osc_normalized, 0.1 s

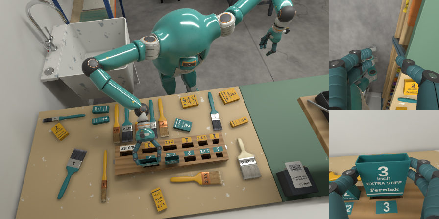R 612 -445 147, 91 -23 -34, -25 -97 -3, 79, tips 0 -49 146, 12 46 146, -12 46 147. L 276 422 177, -1 1 -100, 99 -16 -1, 41, tips 0 29 146, 12 -29 147, -12 -29 147. Base. Camera 842 -411 1010, -46 14 -88, 37 93 -5

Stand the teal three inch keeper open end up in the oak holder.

[-0.003, 0.001, -0.015, 0.000, 0.000, 0.000, -0.02, 0.000, 0.000, 0.000, 0.000, 0.000, 0.000, 0.000, 0.000, 0.000, 0.000, 0.000, 0.000, 0.000, 0.000, 0.000, 0.34, 0.000, 0.000, 0.000, 0.000, 0.000, 0.000, 0.000, 0.000, 0.000, 0.000, 0.000, 0.000]
